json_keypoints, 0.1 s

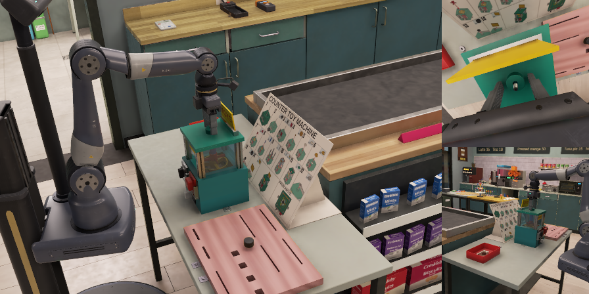R 462 74 1043, 0 0 -100, 24 -97 0, 52. Base. Camera 376 -1390 1805, 7 87 -50, 99 -12 -7
{"arm": {"points": [461.7, 74.1, 1162.7, 453.3, 109.1, 1042.7, 470.4, 38.8, 1042.8]}, "base": [0.0, 0.0, 0.000]}

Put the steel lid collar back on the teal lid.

{"arm": {"points": [460.2, 74.9, 1186.3, 451.9, 109.9, 1066.2, 469.0, 39.6, 1066.3]}, "base": [0.1, 0.1, 0.000]}
